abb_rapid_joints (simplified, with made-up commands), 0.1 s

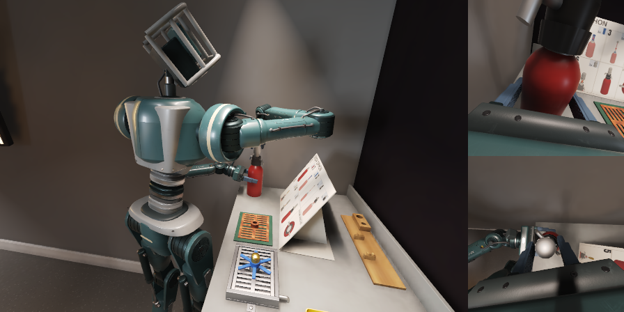R joints 98 48 -93 114 -98 68 31, 484 -124 275, 36 27 -89, 61 -79 1, 44. L joints 21 5 -41 80 -97 33 -68, 486 -129 99, 36 -92 -18, -93 -36 0, 83. Torso joints 502. Base. Camera -500 -574 573, 81 49 -31, 52 -85 4
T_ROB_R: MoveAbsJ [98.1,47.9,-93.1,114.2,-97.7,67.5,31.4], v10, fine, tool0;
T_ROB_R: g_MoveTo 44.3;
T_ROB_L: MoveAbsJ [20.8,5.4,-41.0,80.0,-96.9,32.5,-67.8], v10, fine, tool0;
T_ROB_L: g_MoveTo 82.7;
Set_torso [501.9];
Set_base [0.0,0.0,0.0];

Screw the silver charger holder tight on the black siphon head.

T_ROB_R: MoveAbsJ [99.2,44.4,-93.4,109.9,-93.1,72.6,29.9], v200, fine, tool0;
T_ROB_L: MoveAbsJ [20.7,5.4,-40.9,79.9,-96.5,32.5,-68.4], v10, fine, tool0;
T_ROB_L: g_MoveTo 72.8;
Set_base [-0.1,0.0,0.0];
